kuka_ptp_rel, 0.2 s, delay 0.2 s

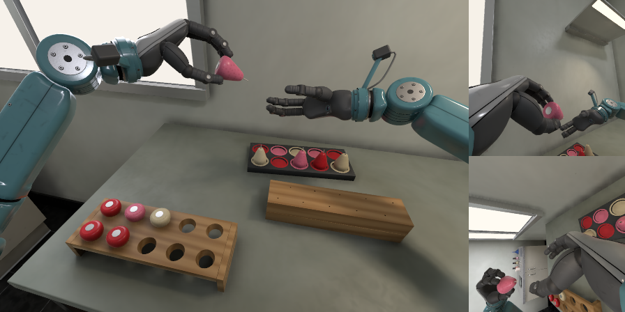R joints 67 69 -47 99 134 -40 79, 582 -237 257, 11 97 23, 75 7 -66, 66, tips 15 6 124, 21 87 125, 4 87 125. L joints 83 7 -40 75 93 -45 8, 592 -114 327, -15 -86 -48, -65 45 -61, 33, tips 15 -20 124, 24 -68 125, 6 -68 125. Torso joints 216. Base. Head -16 38. Camera 190 -24 442, 76 -22 -61, -28 -96 0

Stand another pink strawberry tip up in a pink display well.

R: PTP_REL {A1 -0.39, A2 -1.96, A3 -0.45, A4 3.03, A5 0.05, A6 6.33, A7 2.91}
R: GRIP(66.5)
L: PTP_REL {A1 0.00, A2 0.01, A3 -0.02, A4 0.06, A5 -0.04, A6 0.02, A7 0.06}
L: GRIP(18.4)
